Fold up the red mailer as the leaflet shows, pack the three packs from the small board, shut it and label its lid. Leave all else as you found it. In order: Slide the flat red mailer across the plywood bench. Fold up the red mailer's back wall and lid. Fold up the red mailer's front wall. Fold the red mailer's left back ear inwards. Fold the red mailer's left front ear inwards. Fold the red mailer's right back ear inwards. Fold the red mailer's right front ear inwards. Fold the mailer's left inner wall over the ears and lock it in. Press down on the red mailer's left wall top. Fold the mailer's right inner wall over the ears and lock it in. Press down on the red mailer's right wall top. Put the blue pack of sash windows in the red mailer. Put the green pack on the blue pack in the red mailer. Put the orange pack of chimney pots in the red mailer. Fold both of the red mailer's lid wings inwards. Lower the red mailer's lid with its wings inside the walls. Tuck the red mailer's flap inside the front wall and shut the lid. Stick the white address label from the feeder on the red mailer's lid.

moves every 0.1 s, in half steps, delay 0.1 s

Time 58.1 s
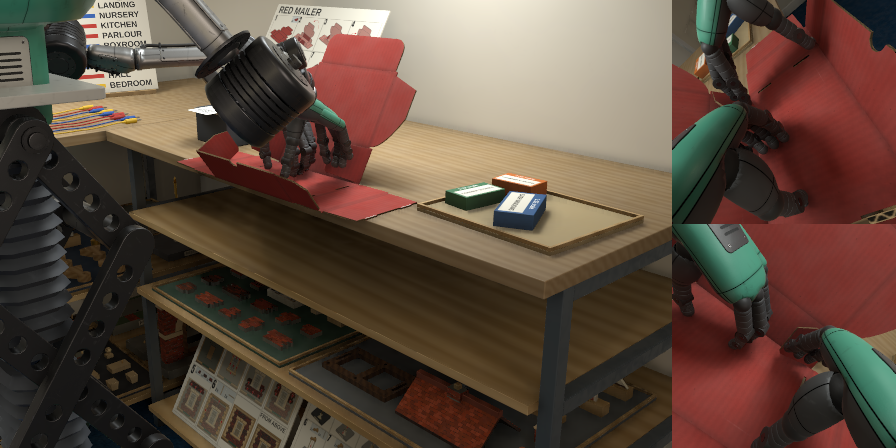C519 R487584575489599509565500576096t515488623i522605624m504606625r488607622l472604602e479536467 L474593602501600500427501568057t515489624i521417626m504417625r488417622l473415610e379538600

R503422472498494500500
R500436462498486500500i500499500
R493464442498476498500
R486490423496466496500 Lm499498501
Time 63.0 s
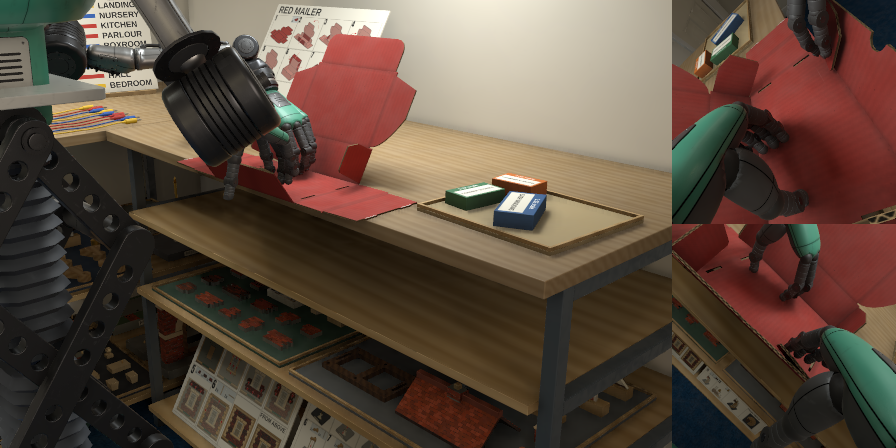C519 R466587554494600504556500583096t515488623i522603625m504607625r488606622l472603603e470537448 L474593602501600501427500568057t515489625i521417625m504417625r488417622l473415610e379538600

Ri499495501 Lt499499500
Ri500495501
Ri500495501
hold
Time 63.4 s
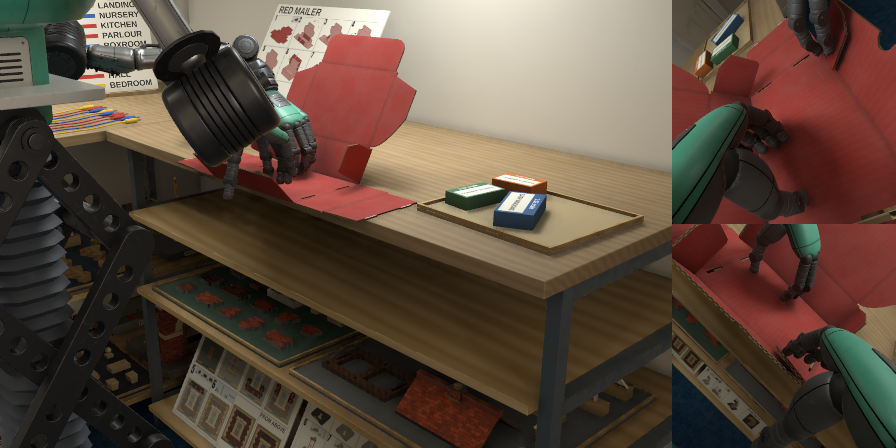C519 R466587554494600504556500583096t515488623i521599626m504607625r488606622l473601604e470537448 L474593602501600500427500568058t515489624i521417625m504417625r488417622l473415610e379538600

R502502502t500501501i500494502m500498500r500499500l499502499 Lm500499501
R501506518500510494500t500503501i500498501r500494500l499499501 Li501498500
R498508538503524488500t500508502i500498500m500498500r500492500l500497502
R496510550503532484500
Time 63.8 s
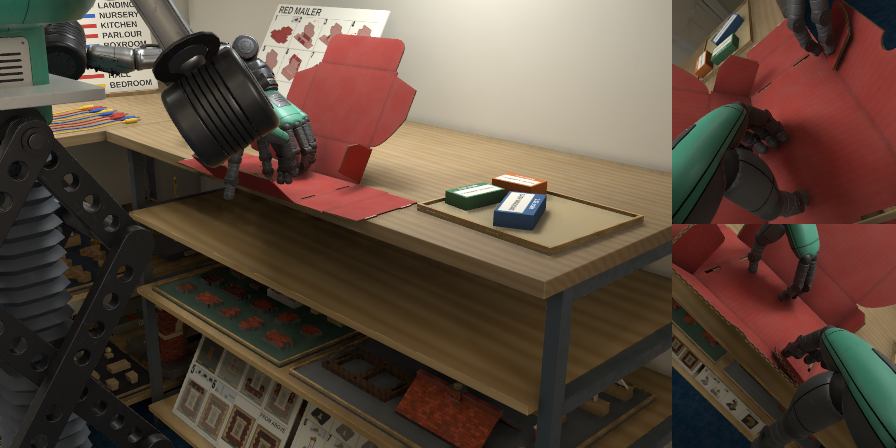C519 R466587556496600505558499581096t515489623i521596627m504605625r488604622l472601604e469538449 L474593602501600500427500568058t515490624i521417625m504417625r488417622l473415610e379538600

R497508552503532484500t500506501i500498499m500497500r500495500l500496502
R500508542503522488500t500504501m500496500r500496500
R507504528502510494500t500504501i500496500m500496500
R509504518502504498500t500506501i500496500m500496500
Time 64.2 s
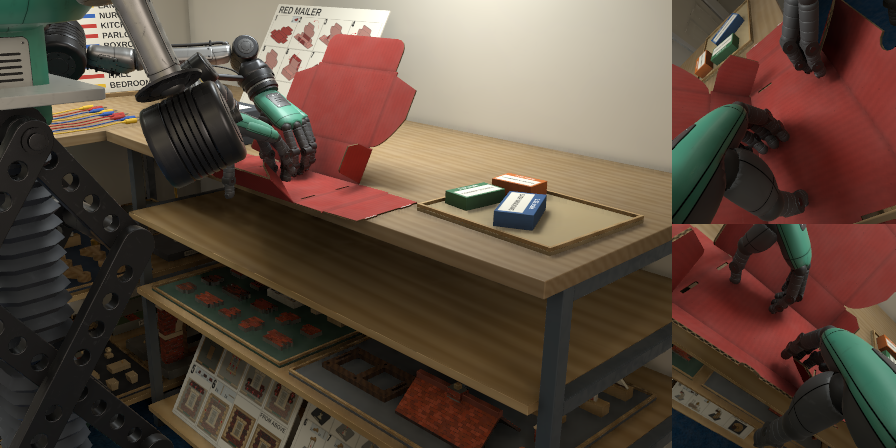C519 R466589565507600506573491568086t515497625i521594626m504603625r488596622l472596606e460547461 L474593602501600500427500568058t515489624i521416625m504417625r488417622l473415610e379538600

R511504515m500497500l500498501 Li500500501m499500500
R509506514500500498500t500506501i500497500m500497500r500499500
R509506514t500506500i500496500m500497500l500497501 Lm499500501
R513502517t500506500i500496500m500497500
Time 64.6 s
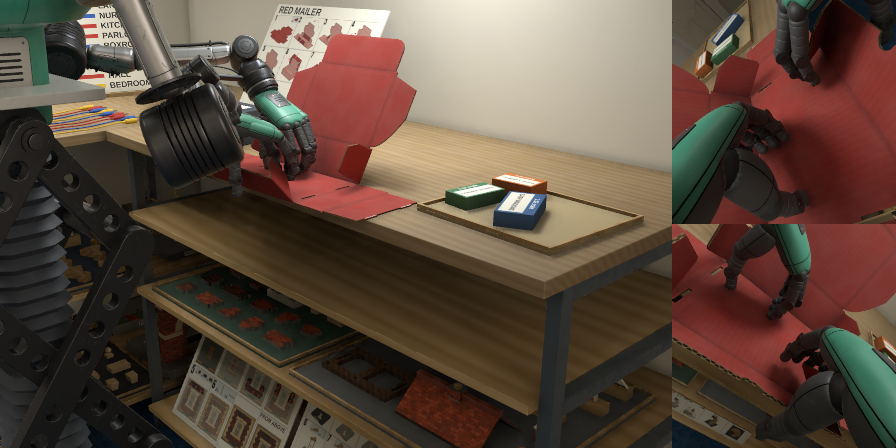C519 R467590568509599507574489566075t515503626i521590626m504598625r488595622l472595607e460548464 L474593602501600500427501568058t515490624i521417626m504417625r488417622l473415610e379538600

R519500519498500502500t500506500i500496500m500497500r500499500l500498501 Li499500500m501500500
R527496527496500506500t500507499i500495499m500496500r500498500l500498501
R534494532492500510500t500508499i500495500m500496500l500497501 Lt499498500
R535494530485500515500t501509499i500494500m500495500r500498500l500496501e524492545 Li500501499
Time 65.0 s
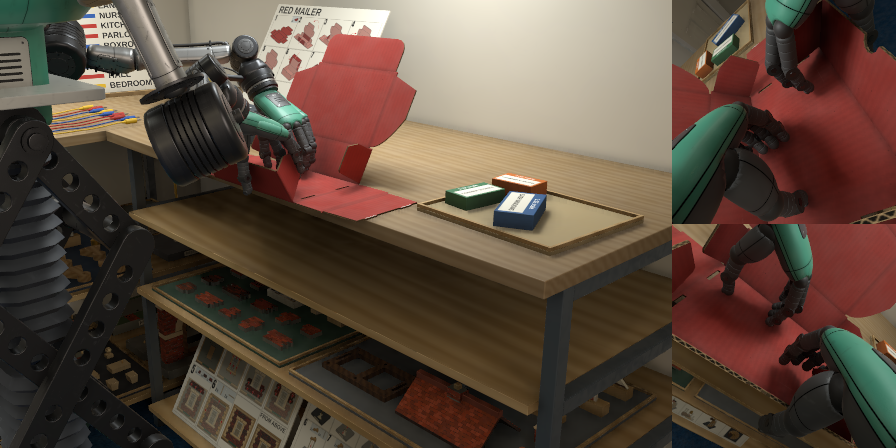C519 R470590572507600506574491567063t515511626i521584626m504594625r488594622l472592608e461548468 L474593602501600500427501568058t515489624i521417626m504417625r488417622l473415610e379538600

R529498523481500521500t501510498i500493499m500493499r500498500l500497500
R525500519479500525500t500504499i500499500m500497500r500499500l500499500
R521500515477500527500t500493500i500511501m500504501r500503500l500505498
R513502511483500519500t499485500i500519501m500510501r500506500l500508498 Lt499498501
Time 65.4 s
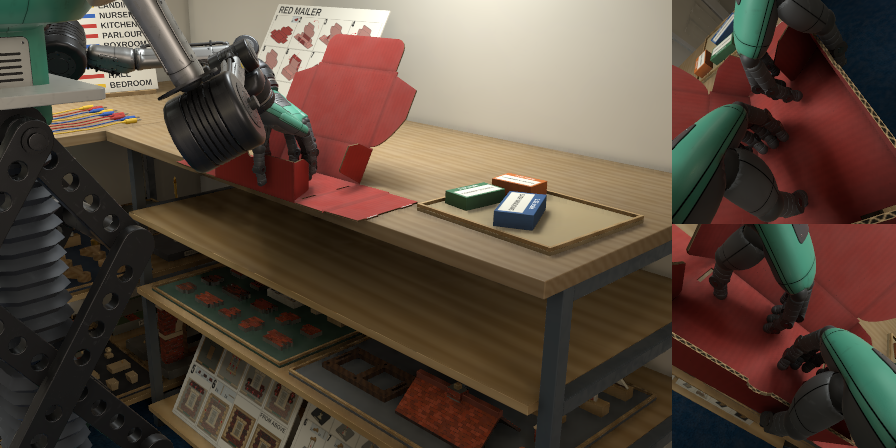C519 R475589576493600493574510567054t516513625i521577625m504588625r488592622l472588609e465546477 L474593602501600501427500568058t515489624i521416625m504417625r488417622l473415610e379538600

R506506504t500484499i500517499m500509500r500506500l500509497 Li500501501
R500512498t500489499
R498518494t501494498 Li500501501
R498518496t501497499m500504500 L494526502m500501501
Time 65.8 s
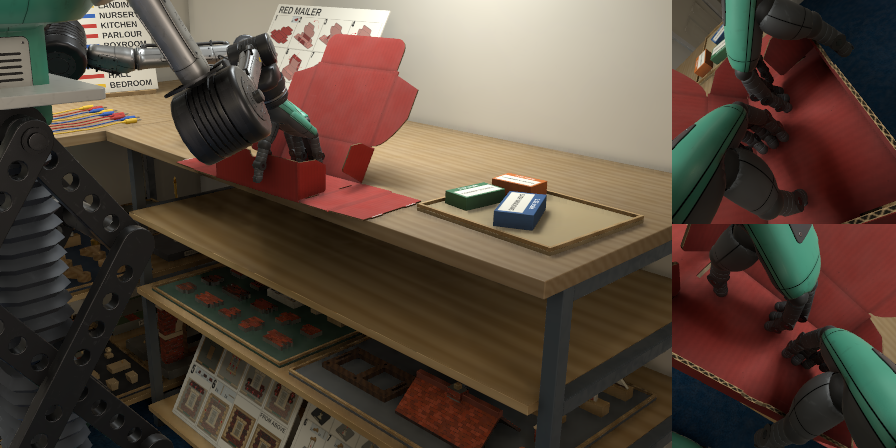C519 R476590576485598487573520566086t515495624i521597625m504595625r488598622l472598606e465545481 L474593602501600501427500568057t514488625i520417625m504417625r488417622l473415610e379538600

Rm500504500 Lt501500500i501502500
Rt500501500m500504500
Rt500502501m500505501
Rt500503501 L494524504t501502500i501500500m500498500r500498500l499498500
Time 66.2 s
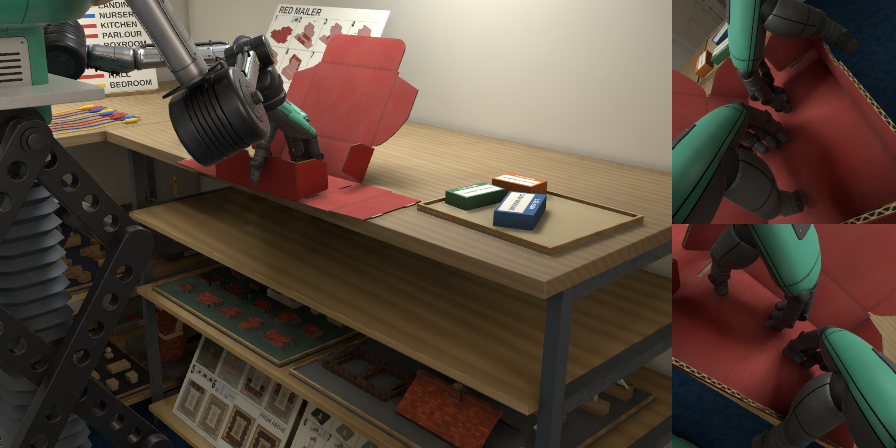C519 R476590576486598488573519566090t515492623i521598625m504596624r488598622l472598606e465546481 L474593602501600501427500568057t514489624i520417625m504417625r488417622l473415610e379538600

Rm500506501 L490492507498498502500t501503500i501498500m500497500
Rt500504501 L485452511t501502500i501499500
L489412513498496500500t500504500i500496500m500496500r500497500l500497499
Rt501504501m500508501 L487402513t500501500i500498500m500499500r500499500l500499500
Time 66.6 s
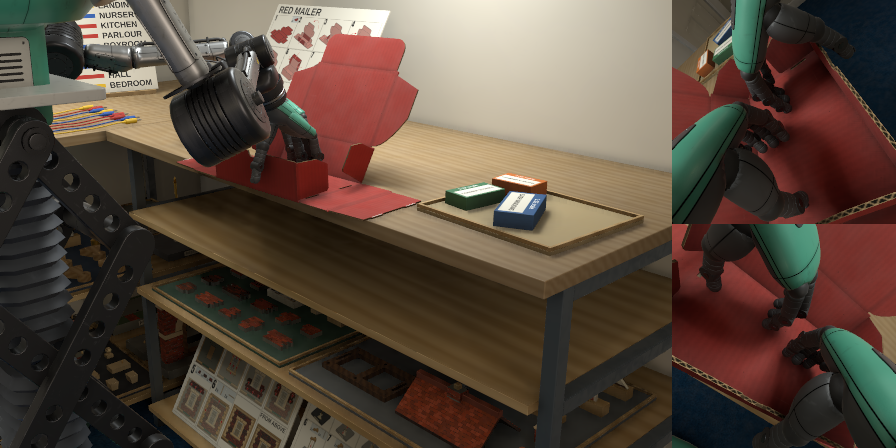C519 R476590576486598488573519566088t515493624i521597625m504595625r488598622l472598606e465546480 L473589603500600500426500568060t515491624i522416625m504415625r488415622l472413610e376538601

L469422518498494500500t500504500i500496500m500497500r500496500l500497499
R500518496t501503501i501501501m500509501 L449448528498490498500t500502500i500498500m500499500r500498500l500499500
L426474534496488498500t500504500i500496500m500497500r500496500l500498499
Rm499510501 L412488536496488498500t500502500i500499500m500499500r500499500
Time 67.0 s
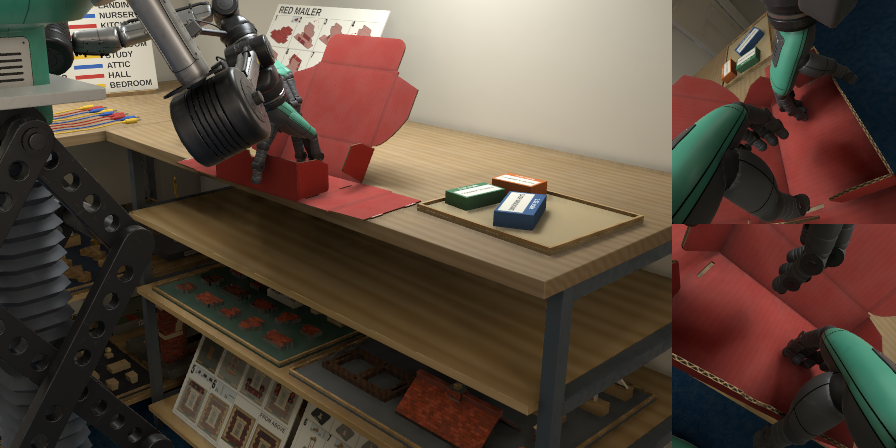C519 R476590576486598488573519566086t515495624i521598625m504595625r488598622l472598606e465546480 L466572607502600500423502564067t515494624i521412625m504412625r488412622l472411609e369536606

Ri500500499 L407498527494486496500t500502500i500498500m500498500r500498500l500497499e398502493
Rm499510500 L407506513494486496500
R500518496i500500499m500511500 L408512495494486496500t500501500
Rm500512500 L409518481496488494500m500499500
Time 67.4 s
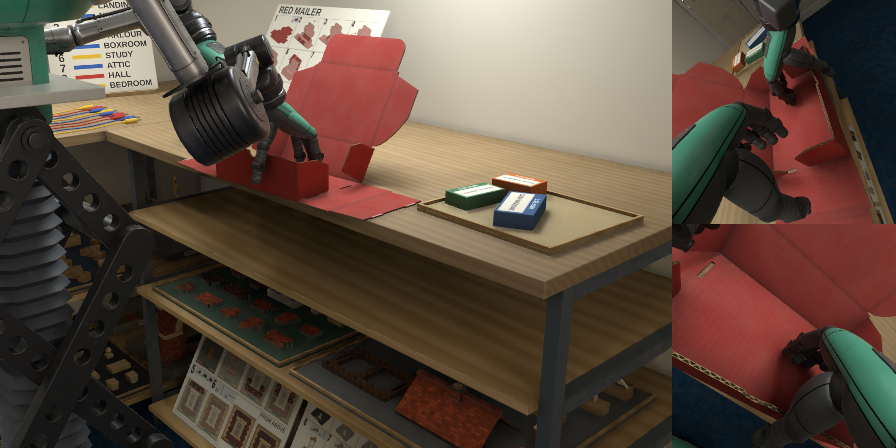C519 R476590576486598488573518566085t515496625i521597625m504596625r488598622l472598606e465545480 L446570612506600497417507556071t515496624i522410626m504410625r488409622l473409609e347536605

L409522473496488494500
Rm500512500 L411526474496488492500
Rt500501500m500513500 L421534482499490488500e405478439
L432544493501492482500
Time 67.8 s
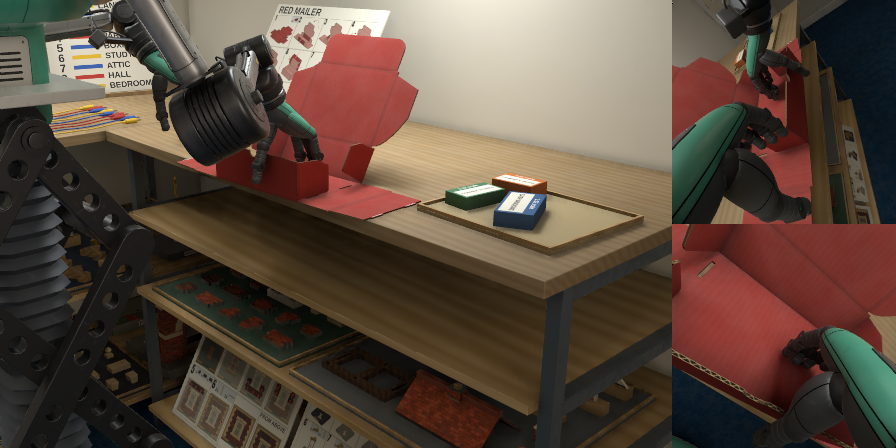C519 R476590576486598488573518566085t515496625i521598625m504596625r488598622l472598606e465545480 L427574607512599495413513547072t515497624i522410626m504409625r488409622l472408608e323531597

Rm500513500 L446556505505496474500
Rm500514500 L455566516510496468500
Rt500500499 L467578520511498471500
L479586519511498477500
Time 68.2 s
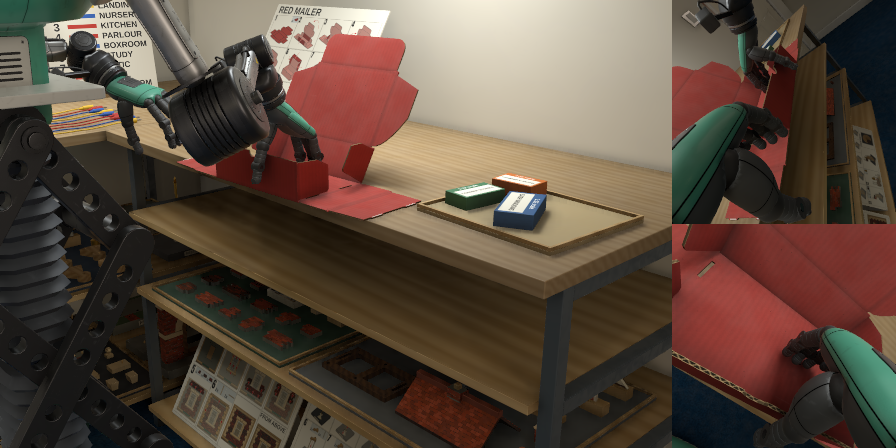C519 R476590576486598488573518566085t515497625i521598625m504596625r488598622l472598606e465546480 L415585607531595500415528544072t515497624i522410626m504409625r488409622l472408608e310530581

Rm500515500 L491594518509500480500
Rt500499500 L499600518509502484500
L503602516511502487500
L505602516511500487500
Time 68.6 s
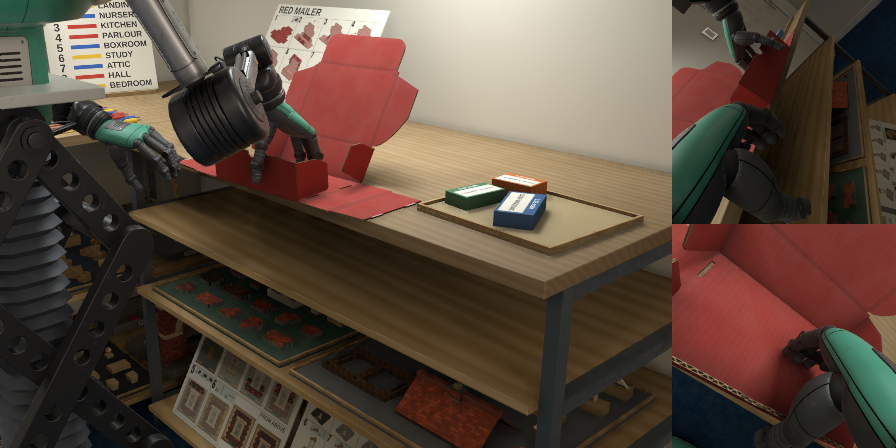C519 R476590576487598488573518566086t515496624i521598625m504597625r488598622l472598606e465546480 L412604610546589506420538546072t515497624i522410626m504409625r488409622l472408608e315538571

Rm500516499 L511582521509500488500
Rt500501501 L521556527506500492500
L532528536
Rm500516499 L540508538
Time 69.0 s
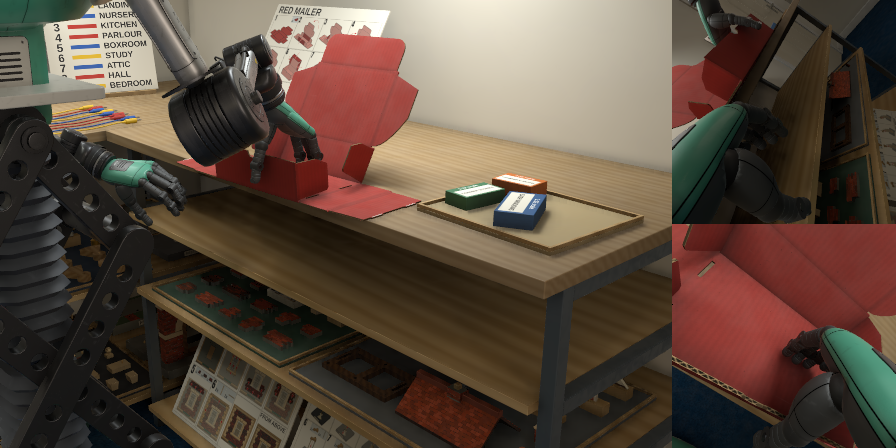C519 R476590576487598488573518566088t515495624i521598625m504597625r488598622l472598606e465546480 L414621614554584511424543549072t515497624i522410626m504409625r488409622l472408608e328546570

Rt500502501 L531498530
Rm500517499
Rt500503500
hold
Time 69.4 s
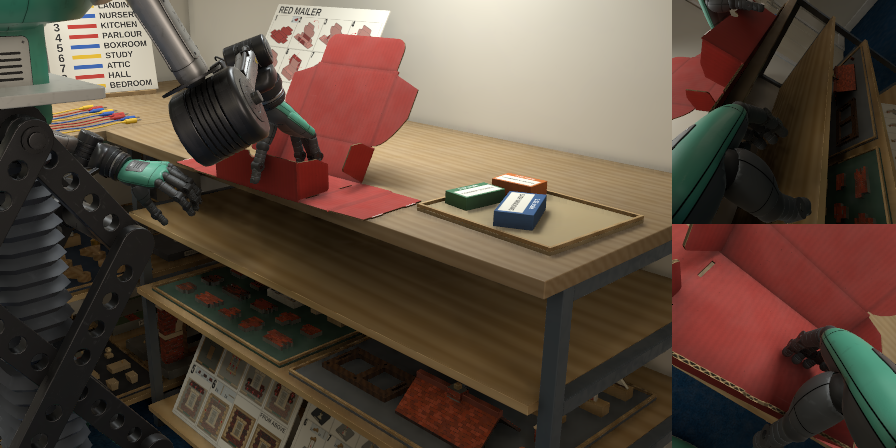C519 R476590576486598488573518566088t515494625i521598625m504597625r488598622l472598606e465546480 L420622620553584511424542549072t515497624i522410626m504409625r488409622l472408608e334547575

Rm500517498 L502502502
hold
hold
hold
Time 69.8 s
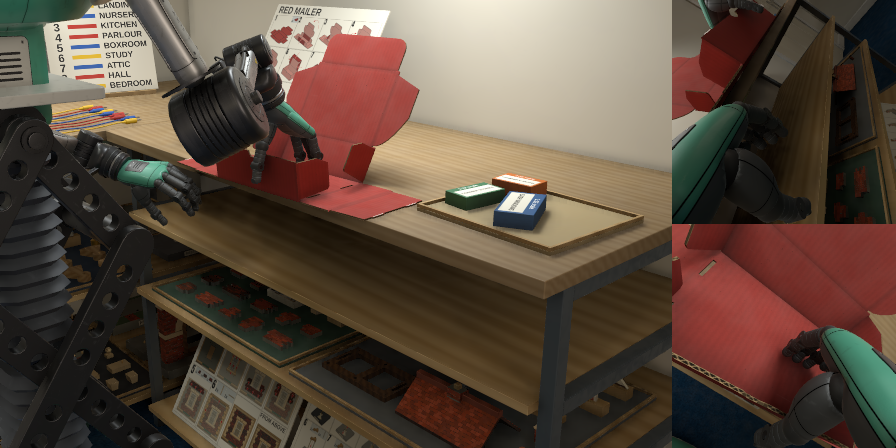C519 R476590576487598488573518566087t515497624i521598625m504599625r488598622l472598606e465546480 L420622620553584511423542549072t515497624i522410626m504409625r488409622l472408608e334547575

L500470508504508502500
Rt500499500 L495440514510514504500
Rm500514499 L493426516512516507500
L497428514512516507500
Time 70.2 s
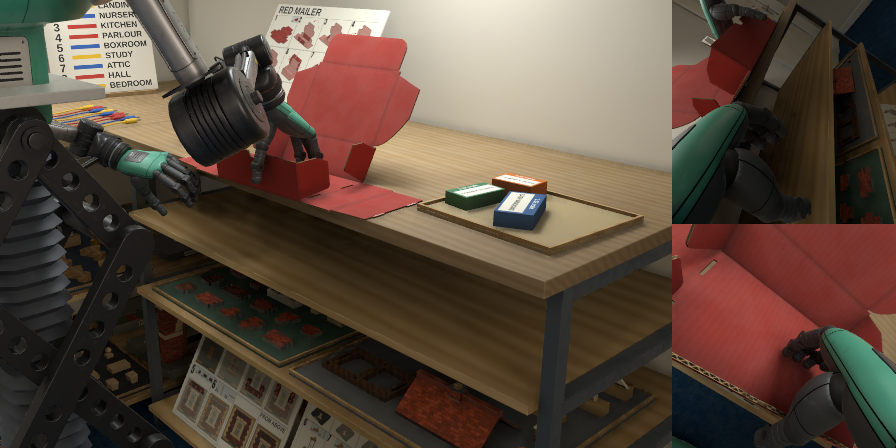C519 R476590576487598488573518566088t515496624i521598625m504600625r488598622l472598606e465546480 L419616621553584512425539554072t515497624i522410626m504409625r488409622l473408608e330545576

L505426514510520508500e470470541
Rm500512500 L511424511507524510500e479468553
Rm500508500 L522420509505528512500
Rm500507501 L530420505503530514500
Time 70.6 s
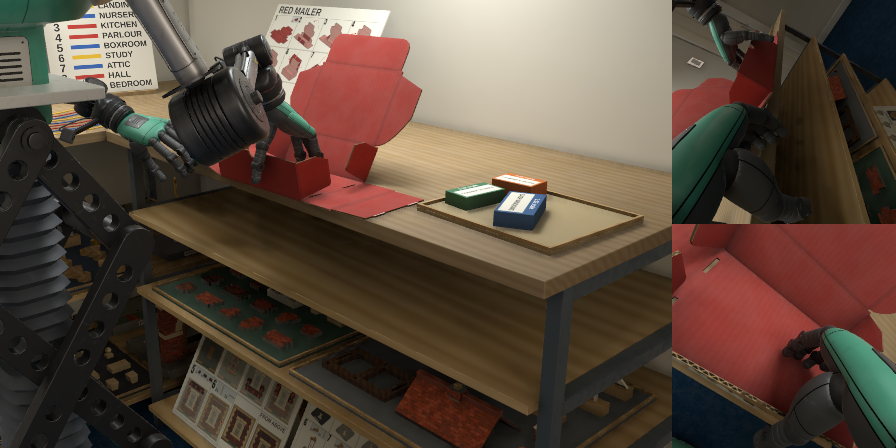C519 R476590576487598488573518566091t515495624i521598625m504604624r488598622l472598606e465546480 L419600624549586511432530567072t515497624i522410626m504409625r488409622l473408608e323539584

Rt500501500m500505501 L542426502493526516500r499499500
Rm500502501 L552434499483520517500
Rt500502501i500498501m500503501r500499500l500499500 L560440495475514517500
Rt500507501i500495501m500497501r500497500l500498501 L567444491469510517500r499498499
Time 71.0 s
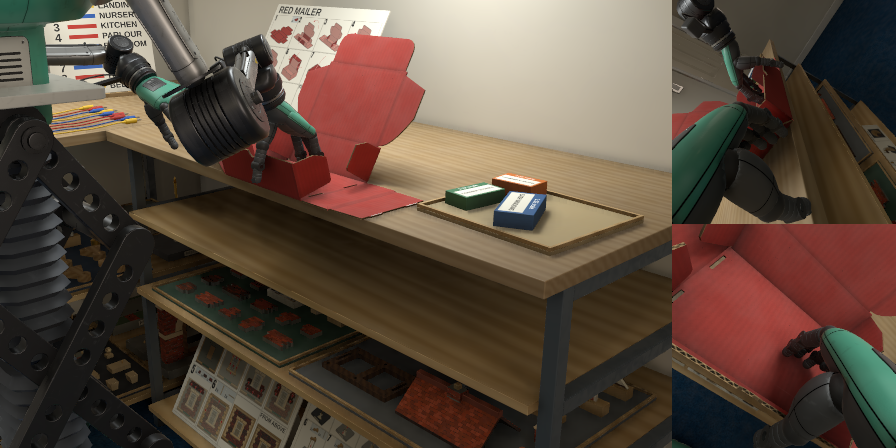C519 R476590576487598488573517566092t515496624i521598625m504607624r488598622l472598606e465546480 L426584623540592500443525578072t515497624i521410626m504409625r488410622l473408608e329535598

Rt500512501i500493501m500494501 L571454485465504512500r499498499
Rt500518501i500491500m500492501 L573462480466498506500r500499500
Rt500515501i500493501m500492502 L573472476466492500500r500501500
Rt500507500i500496500m500491502r500499500l500499500 L571478471468490498500
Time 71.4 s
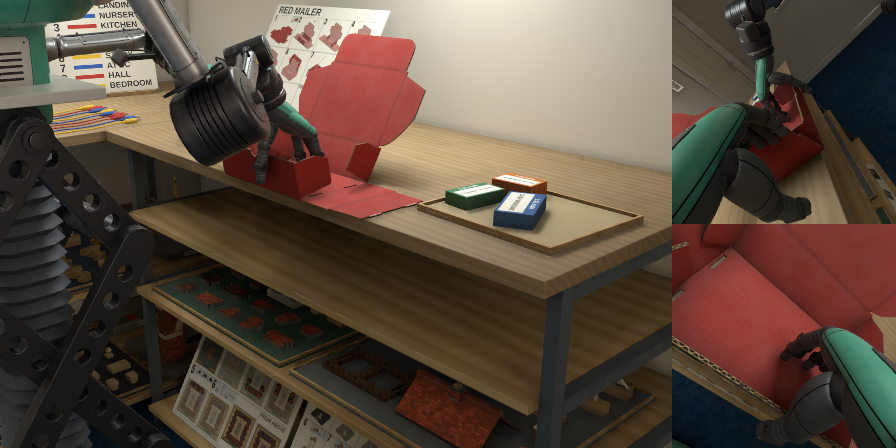C519 R476590576487598488573517566077t515506625i521590626m504606624r488596622l472596606e465546480 L440574619532592476443539573072t515497624i521410626m504410625r487408621l473408608e346536605

Rt500501500m500491502r500495500l500496502 L562492463480492501500
Rt500496499i500501499m500492502 L550504458498492506500t500499500m499500500
Rt500496499m500491501r500495500l500496502 L532506462509482514500m500501500
Rt500496499 L514502467515468523500i499498500m500501500r500501500l500501500
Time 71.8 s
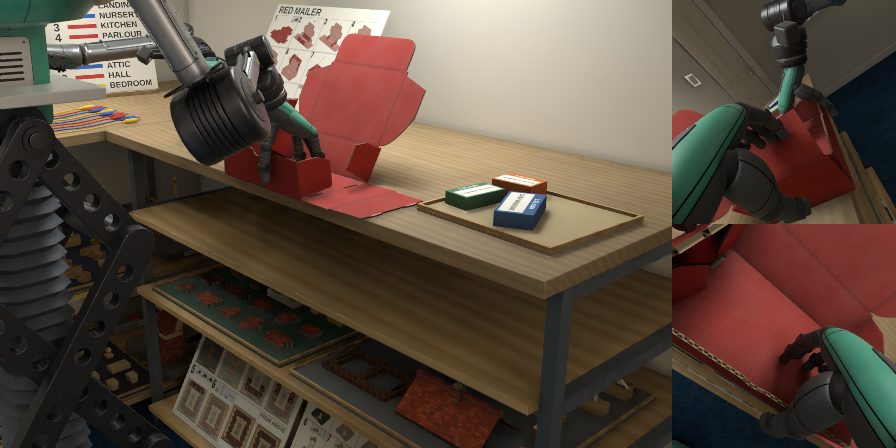C519 R477590577487598488573517566070t515511625i521586626m504605624r488592622l472593608e465546480 L453572612532588465438547563071t515497624i522413626m504409625r487409621l473408608e355539603

Rt500489500i500509500m500492502r500508500l500506497 L503498472519460527500i499497500
Rt500492500i500506500m500488503r500504500l500504498 L499498476521456529500
Rt500490500i500508500m500491503r500507500l500507497 L499498476519454529500l500501501
Ri500506499m500489502 L499498476517452525500i500498499l500502501
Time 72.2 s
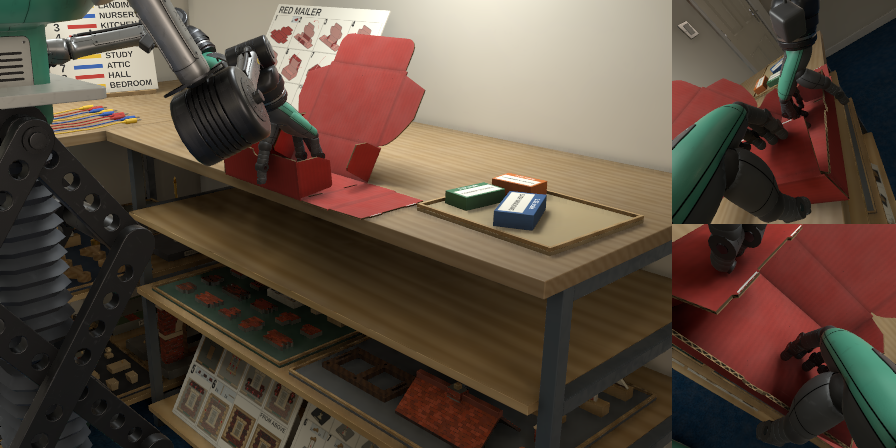C519 R477590577487598488573518566083t515501625i521593626m504605623r488595622l473593608e465545480 L454572607521596484416526548070t515496624i521412626m504410625r487410621l473409608e347538602

Ri500503499m500488502l499505498 L501500476511448517500l500501501
Ri500501500m500487503 L499504476504446508500l500499500
Rm500487503 L497506476500444502500i501496500
Rm499486503 L497508476500442500500
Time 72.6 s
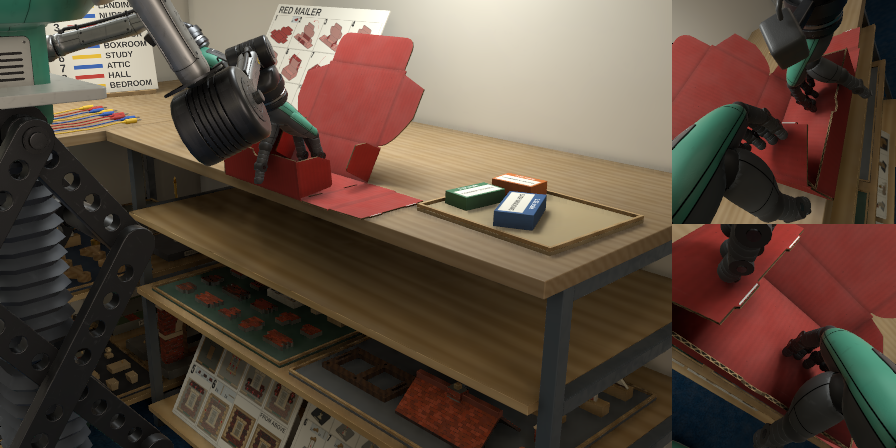C519 R477590577487598488573517566090t515496625i521598625m504603624r488598622l472598606e465545480 L454571602512599498402512515070t515496624i520413625m504410625r487410621l473410609e342540599

Rm500485502 L499510478500450494500
Rm500486502 L501514482503460488500
Rm500487502 L501520488505476478500
L500524494507488470500
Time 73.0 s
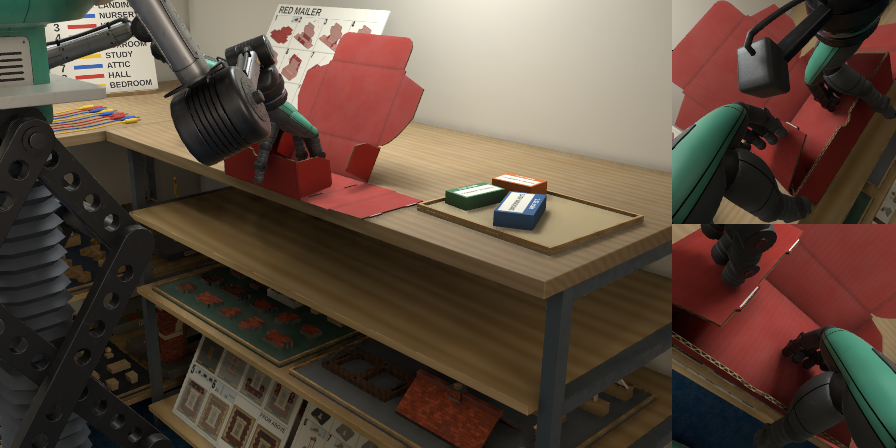C519 R477590577487598488573517566087t515496625i521598626m504597625r488598622l472598606e465545480 L453572598518598503404518479071t515496624i521410625m504410625r487410621l473409608e339546585

L500528496510496466500
Rm500492501 L500528498510498468500
L500520498505498480500
Rm500493501 Li501500501
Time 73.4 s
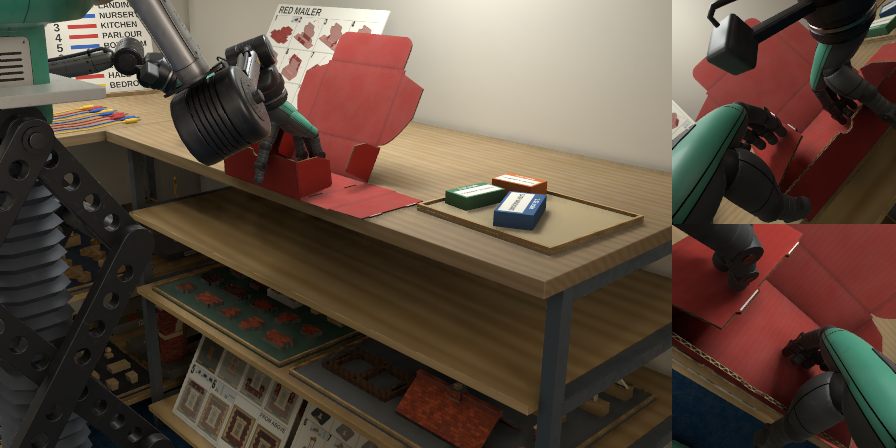C519 R477590577487598488573518566086t515496625i521598626m504595626r488598622l472598606e465545481 L454575597540591511412542476072t515496624i521409625m504410625r487410621l473409608e330546575

Rm500494501 Li501502501
Rm500495501
Rm500496501 L500508502i501503500
L502508504
Rm500497501 L509504514500506506500
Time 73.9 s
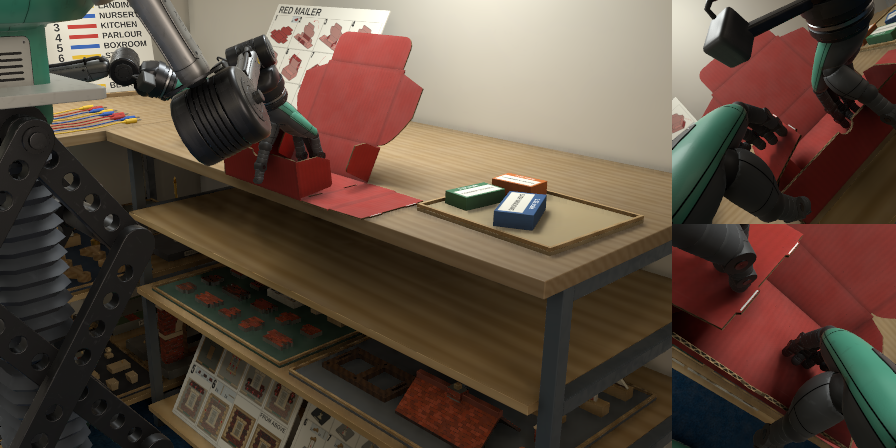C519 R477590577487598488573518566086t515496625i521598626m504595625r488598622l472598606e465545481 L454576597544589512414545476072t515496624i521408625m504410625r487410621l473409608e329546573

L517502525500512508500i500504501
Rm500497502 L519506527500510504500
L517510521500506500500
Rm500498502 L511510511i500502500
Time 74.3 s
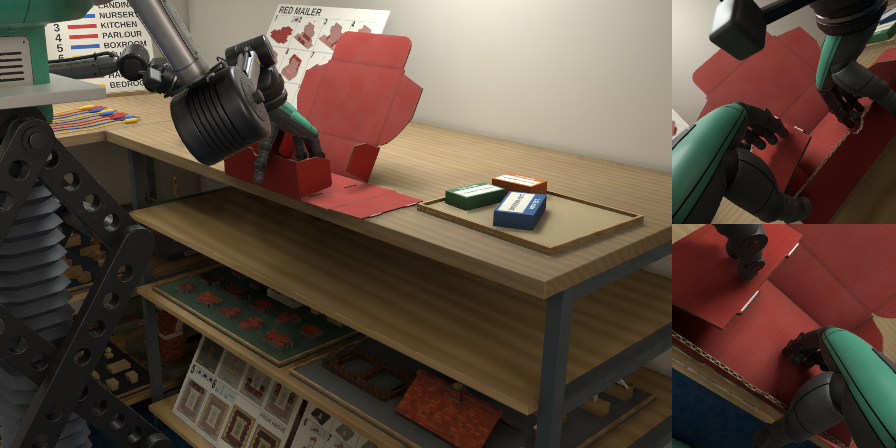C519 R477590576487598488573518566086t515496625i521598626m504596625r488598622l472598606e465545481 L457576600543590509412544481073t516498624i522411626m504410625r487410621l473409608e331544582

Rm500498501 Lt499493501i499500500m500501500r500505500l500504501
Rm500498501 L506508506t499485501i499503500m500503500
Lt499479500i499507500m500505500
Lt499479499i500508500
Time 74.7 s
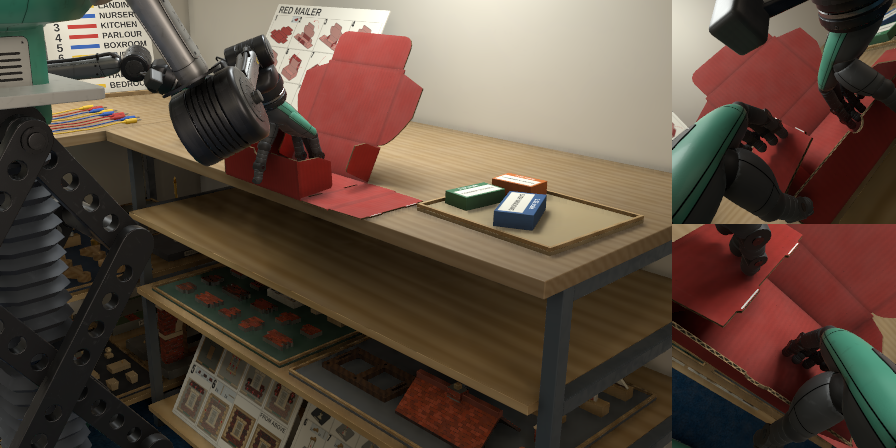C519 R476590576487598488573518566087t515496625i521598626m504597625r488598622l472598606e465545480 L458576601544590509412544482069t517496625i521411626m504412625r487414621l473412609e332544583

Rm500498501 Lm500504500r500502500l500502500
Lt499492500i500505500m500502500r500503500l500503500
Lt499496500i500504500m500500499
R498516494 Lt498497500m500499500
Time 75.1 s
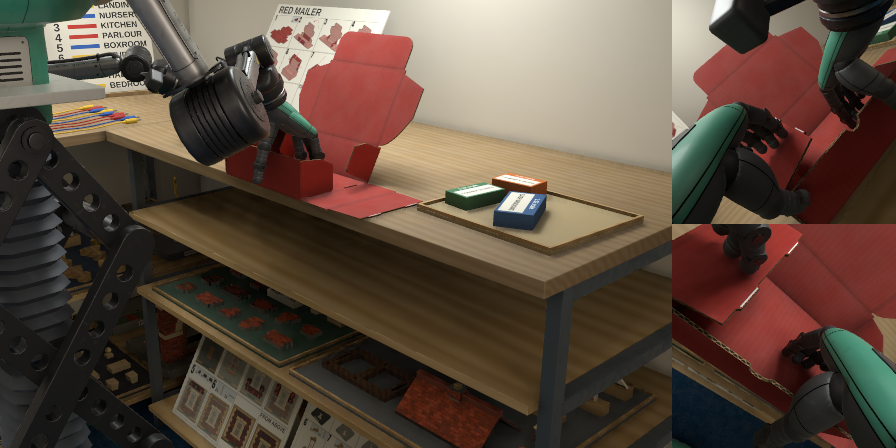C519 R476590576487598488573518566087t515496625i521598626m504598625r488598622l472598606e465546481 L458576601544590509412545482062t517490625i520411626m504416625r487417621l473415610e332544583

R504504502496504506500 Lt498498500i500503500m500498500
R513486511496508506500t500497500i500502500m500501502r500503500l500502499 Lt499499499i500502500
R520458505496508504500m500503501 Lt499499500
R520432491500506500500i500502500m500504500l500502499 Lr500502500l500501500
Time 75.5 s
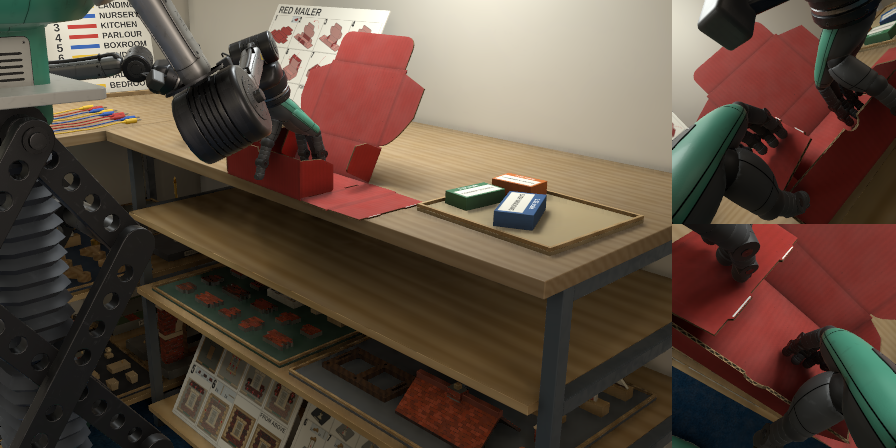C519 R478588577484598487575520563090t515494625i521600626m504597627r488600622l472599605e465545482 L458577601543590509412544482063t516491624i520411625m504415625r487417621l473416609e332544583

R515420475t500496499i500504499m500506499r500504500l500503498 L500504500500500500500
R516414467502500498500t500498500i500502500m500504499r500503500l500502499 Lm500501500l500501500
R530424469508500500500t500496499i500504499m500505499r500505499l500504498
R545442474516500503500e526486461
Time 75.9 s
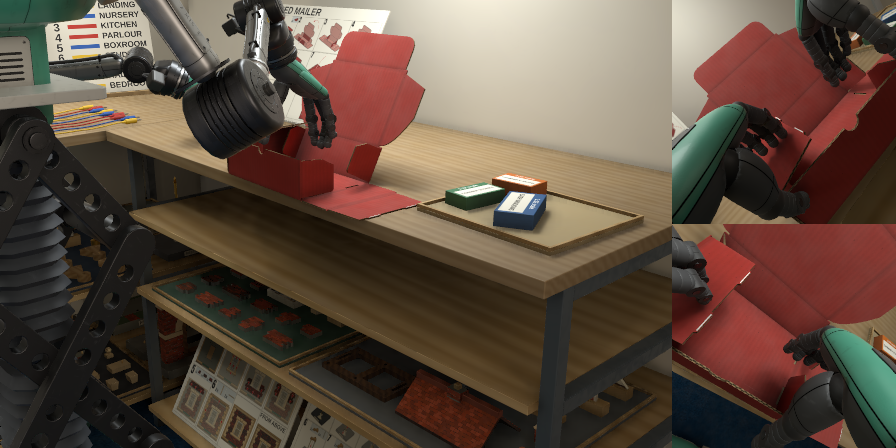C519 R482571572485598489576518562096t515491624i521604625m504603626r488604622l472601604e469543481 L458577601544589509412545482063t516491625i520411625m504415625r487419621l473417609e332544583

R567470483526500509500
R586490492535500514500m500501500r500501500
R596502497543500514500
R600506497547500514500
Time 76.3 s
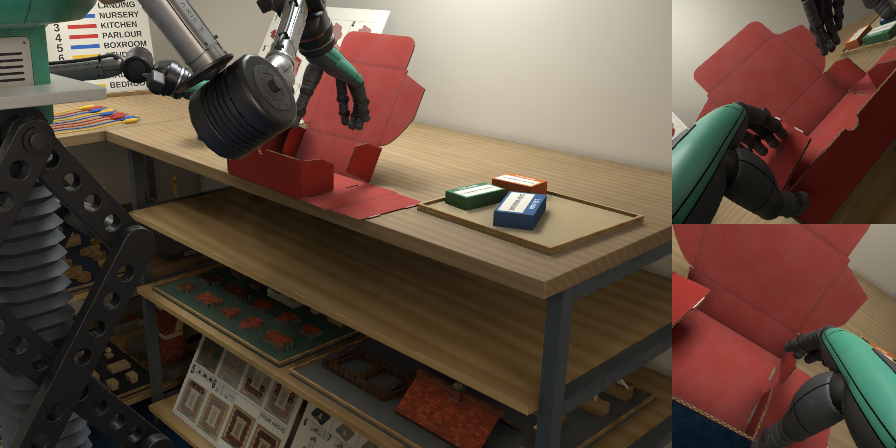C519 R497565570478597510575510565096t515488623i521606624m504606625r488607621l472604602e473541471 L458577601544590509412545482063t516491625i520411625m504415625r487419621l473417609e332544583

R602510497547500516500
R602510497545502516500
R602510499545502514500
R602510499547502514500
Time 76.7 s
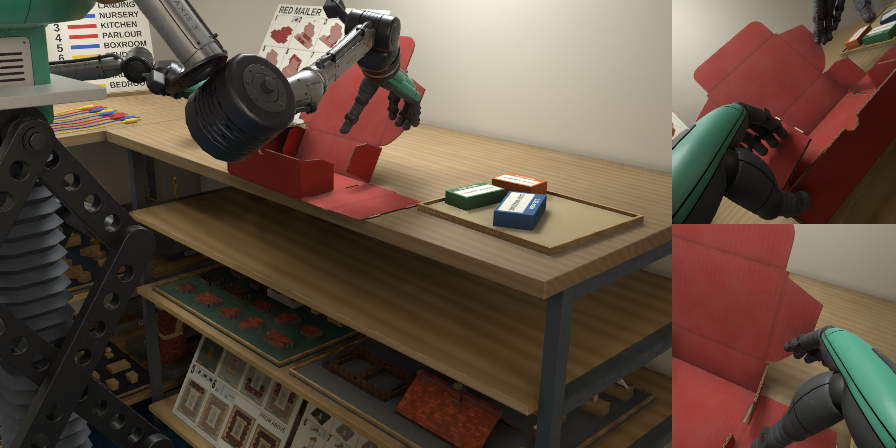C519 R518566571468586540574497567096t515488623i521606624m504606625r488607621l472604602e473540463 L458577601544590509412545482063t516491625i520411625m504415625r487419621l473417609e332544583

R596508501545502514500
R586508504541504514500
R541508522528502509500
R490504540512502503500 Lt500500499
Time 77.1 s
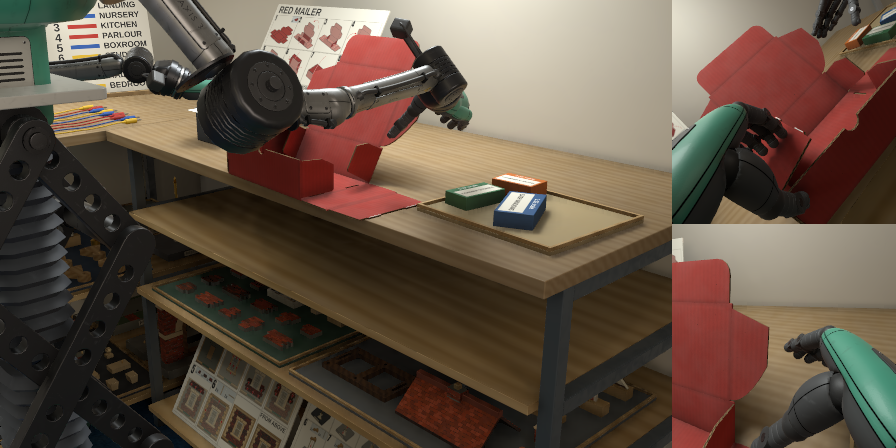C519 R536566572460565564576484563096t515488623i521606624m504606625r488607621l472604602e475539468 L459577601544590509412545482063t516491625i520411625m504415625r487419621l473417609e332544583

R459500552 Li501502500
R451496552
R448490529 Lt499499500
R450484502
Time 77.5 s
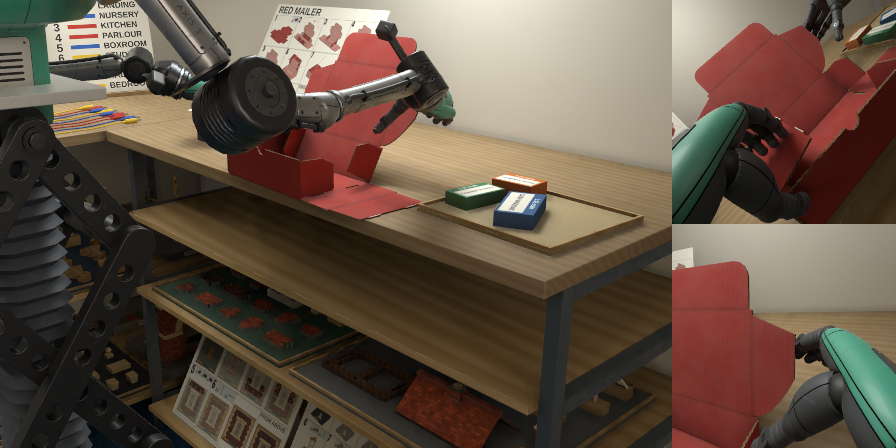C519 R528566583460564566576483562096t515488623i521606624m504606625r488607621l472604602e473541473 L458577601544590509412544482064t516492624i521411625m504415625r487419621l473417609e332544583

R451478480
R454472468
R454476464 L500500500
R454482464
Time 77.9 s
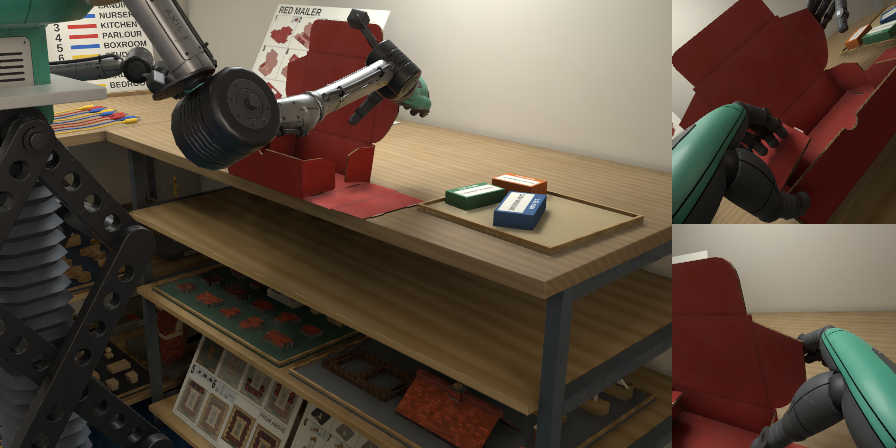C519 R518561578461564566577483562096t515488623i521606624m504606625r488607621l472604602e468543465 L458577601543590509412544482064t516492624i521411625m504415625r487419621l473417609e332544583

R456488464
R458488466
R469494476
L500500500500500502500
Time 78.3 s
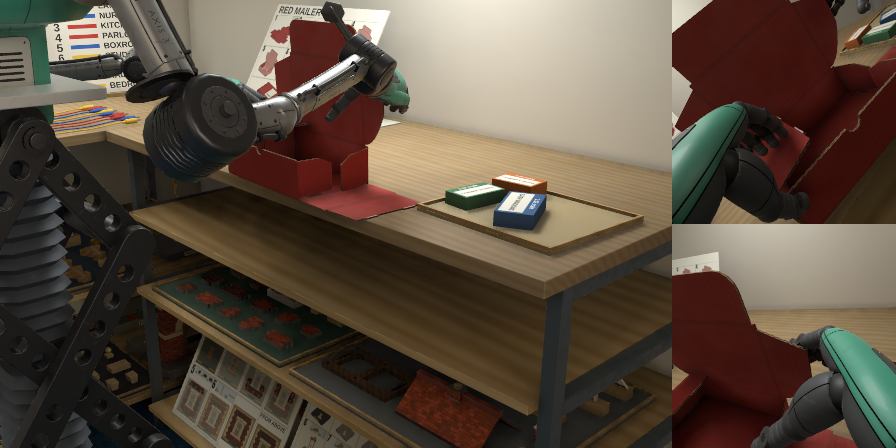C519 R509558570461564566576483562096t515488623i521606624m504606625r488607621l472604602e463544455 L458577601543590509412544482064t515492624i521411625m504415625r487419621l473417609e332544583

R498500500 L504504500501500512500
L508508500505500522500
L510510500507498530500
L510510500506498532500
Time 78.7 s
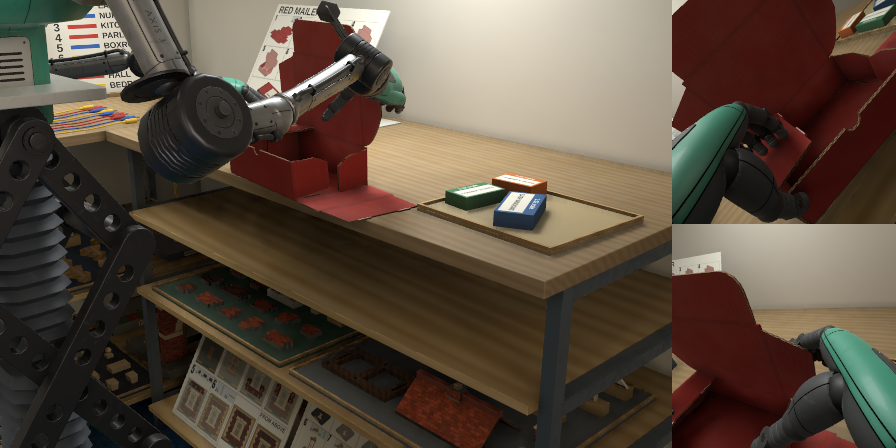C519 R508558570461564566576483562096t515488623i521606624m504606625r488607621l472604602e462544453 L459578602534594511408535483063t515492624i521413625m504415625r487419621l473417609e335545584

L510510500506498532500i500501500r500501500l499501500
L510510500506500532500
L508508500503500522500i500501500
hold
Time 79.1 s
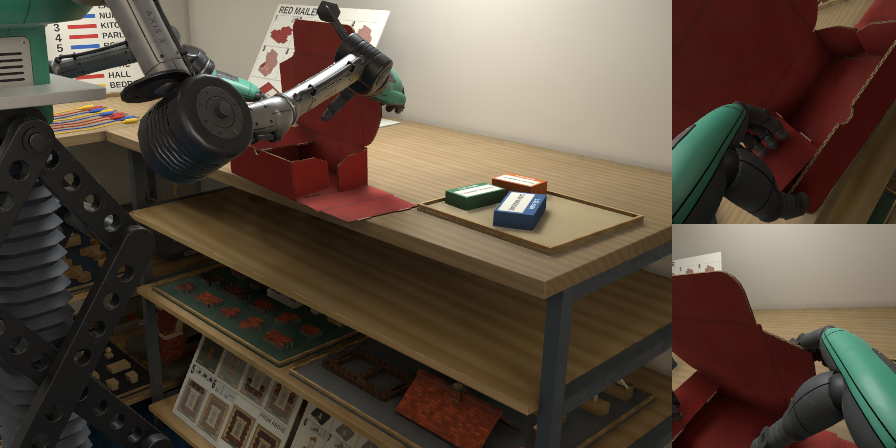C519 R508558570460564566576483562096t515488623i521606624m504606625r488607621l472604602e462544453 L460580602512598516403515483062t515492624i521414625m504417624r487420621l472418609e346547586

hold
L498504500500500502500
hold
Lt500503500i500497500m500495500r500491500l500491499
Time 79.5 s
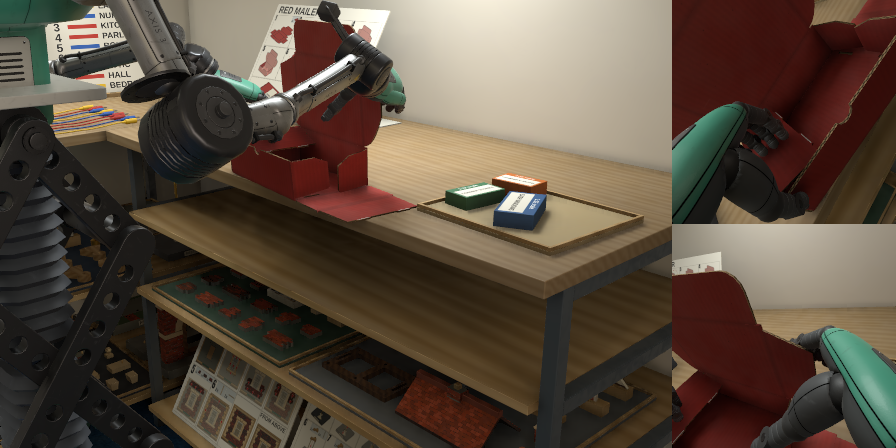C519 R508558570460564566576483562096t515488623i521606624m504606625r488607621l472604602e462544453 L460580602510598516402513483062t515491624i521414625m504416625r487419621l472418609e348547587

hold
L500502500t500501500i500501500m500498501r500496500l501496500
Lt500502500i500499500m500497501r500497500l500498500
R498500498 Lm500497501l500499500
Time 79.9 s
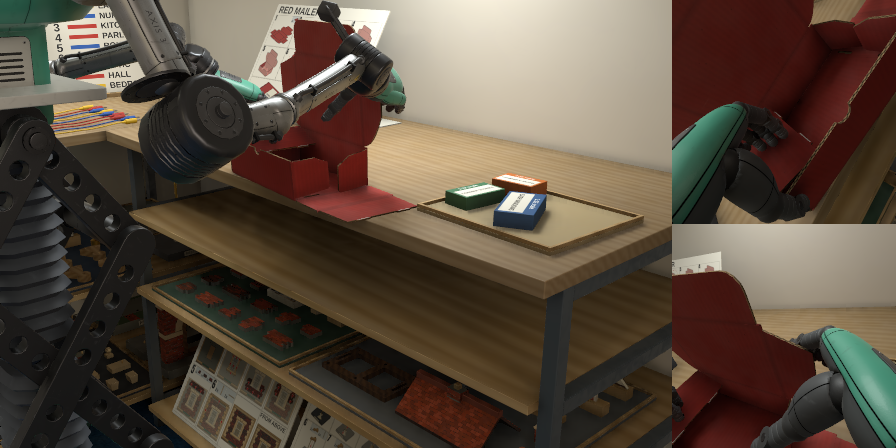C519 R508558570460564566576483562096t515488623i521606624m504606625r488607621l472604602e462544453 L460580602510598516402512483066t515494624i521413625m504413625r487412621l472410609e348547587

Lm500496501
hold
Lm500497501
hold
L504498502498504508500
L510492506493510526500
